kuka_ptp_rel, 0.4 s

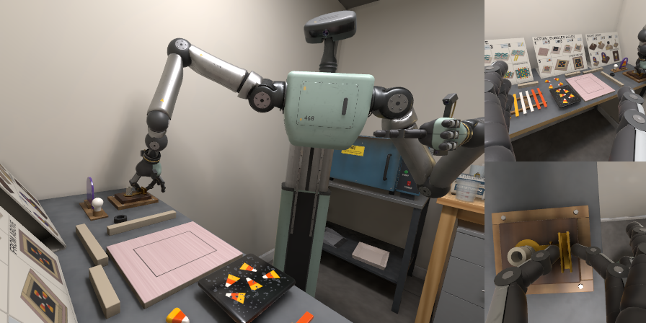R joints -27 118 -35 110 -46 -9 -32, 197 -678 48, -27 -39 -88, -82 58 -1, 11, tips 0 -15 143, 23 77 145, 0 14 146, -23 78 145. L joints -5 32 28 143 -66 13 154, 424 137 346, 47 -88 -7, -88 -47 -5, 126, tips 0 76 145, 23 -74 147, 0 -74 147, -23 -74 147. Torso joints 821. Base. Camera 1000 -162 338, -98 -14 -17, -16 98 8

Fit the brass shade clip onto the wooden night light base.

R: PTP_REL {A1 2.89, A2 2.72, A3 -2.28, A4 1.92, A5 0.21, A6 1.51, A7 0.34}
R: GRIP(16.7)
R: SET_thumb({thumb_x 0.0, thumb_y -1.6, thumb_z 0.7})
L: PTP_REL {A1 -0.12, A2 -0.01, A3 0.16, A4 -0.04, A5 -0.01, A6 0.16, A7 -0.06}
